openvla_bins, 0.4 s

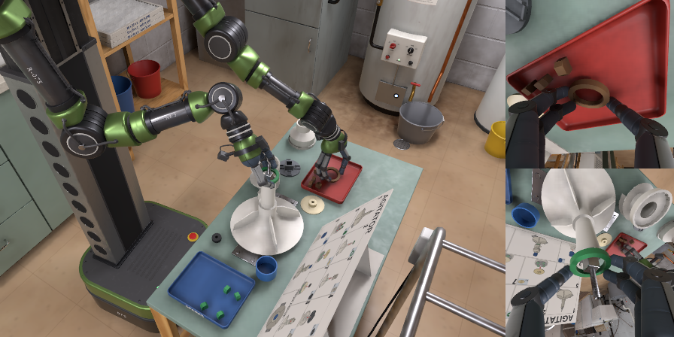R 44 14 1030, 47 55 69, -2 -78 63, 46, tips 0 -32 146, 12 36 147, -12 27 146. L 271 17 1325, 8 87 49, 88 -29 38, 47, tips 0 32 146, 12 -36 147, -12 -27 146. Base. Camera 1722, 0 -70 -71

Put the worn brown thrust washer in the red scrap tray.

128 130 131 128 128 128 64 128 127 128 128 129 128 128 128 128 128 128 128 128 128 128 102 128 133 129 128 121 129 128 127 128 128 128 128
